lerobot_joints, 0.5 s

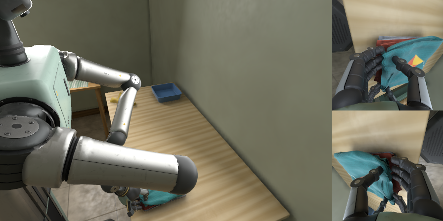R joints 68 13 -134 118 -58 -67 16, 312 -83 72, 44 6 -90, -90 5 -44, 18, tips 0 -19 145, 23 16 146, 0 17 147, -23 17 147. L joints 66 11 -130 116 -60 -67 14, 317 58 72, 44 -7 -89, 90 2 44, 18, tips 0 19 145, 23 -17 147, 0 -17 146, -23 -17 147. Torso joints 920. Base. Camera 245 -566 897, 29 77 -57, 94 -35 0
{"right_j1.pos": 67.9, "right_j2.pos": 12.5, "right_j3.pos": -133.7, "right_j4.pos": 118.1, "right_j5.pos": -58.0, "right_j6.pos": -67.1, "right_j7.pos": 15.9, "right_grip.pos": 14, "right_thumb_x.pos": 0.0, "right_thumb_y.pos": -18.6, "right_thumb_z.pos": 145.0, "right_index_x.pos": 23.0, "right_index_y.pos": 16.2, "right_index_z.pos": 146.5, "right_middle_x.pos": 0.0, "right_middle_y.pos": 16.8, "right_middle_z.pos": 146.7, "right_ring_x.pos": -23.0, "right_ring_y.pos": 16.6, "right_ring_z.pos": 146.5, "left_j1.pos": 66.2, "left_j2.pos": 10.8, "left_j3.pos": -130.5, "left_j4.pos": 115.8, "left_j5.pos": -60.3, "left_j6.pos": -66.7, "left_j7.pos": 14.4, "left_grip.pos": 14, "left_thumb_x.pos": 0.0, "left_thumb_y.pos": 19.2, "left_thumb_z.pos": 145.1, "left_index_x.pos": 23.0, "left_index_y.pos": -16.5, "left_index_z.pos": 146.8, "left_middle_x.pos": 0.0, "left_middle_y.pos": -16.6, "left_middle_z.pos": 146.4, "left_ring_x.pos": -23.0, "left_ring_y.pos": -16.5, "left_ring_z.pos": 146.7, "t1.pos": 919.7, "forward.pos": 0.0, "left.pos": 0.0, "turn_left.pos": 0.0}

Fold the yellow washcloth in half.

{"right_j1.pos": 67.3, "right_j2.pos": 16.8, "right_j3.pos": -129.5, "right_j4.pos": 119.6, "right_j5.pos": -57.0, "right_j6.pos": -61.5, "right_j7.pos": 9.6, "right_grip.pos": 17, "right_thumb_x.pos": 0.0, "right_thumb_y.pos": -20.8, "right_thumb_z.pos": 144.9, "right_index_x.pos": 23.0, "right_index_y.pos": 18.3, "right_index_z.pos": 146.6, "right_middle_x.pos": 0.0, "right_middle_y.pos": 18.9, "right_middle_z.pos": 146.8, "right_ring_x.pos": -23.0, "right_ring_y.pos": 19.2, "right_ring_z.pos": 146.6, "left_j1.pos": 67.6, "left_j2.pos": 12.7, "left_j3.pos": -129.1, "left_j4.pos": 117.2, "left_j5.pos": -58.1, "left_j6.pos": -60.0, "left_j7.pos": 11.1, "left_grip.pos": 17, "left_thumb_x.pos": 0.0, "left_thumb_y.pos": 20.4, "left_thumb_z.pos": 145.2, "left_index_x.pos": 23.0, "left_index_y.pos": -19.2, "left_index_z.pos": 146.9, "left_middle_x.pos": 0.0, "left_middle_y.pos": -19.2, "left_middle_z.pos": 146.5, "left_ring_x.pos": -23.0, "left_ring_y.pos": -19.3, "left_ring_z.pos": 146.8, "t1.pos": 919.2, "forward.pos": 0.0, "left.pos": 0.1, "turn_left.pos": 0.0}
